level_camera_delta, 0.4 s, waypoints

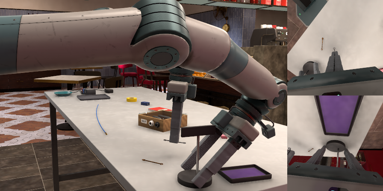R 115 284 669, -66 74 -10, 14 0 -99, 79. L 88 248 829, -8 100 2, 26 0 97, 1. Camera 304, 0 15 99, 100 0 0

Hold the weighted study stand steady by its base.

R500500500500500500485 L499493487500434506499
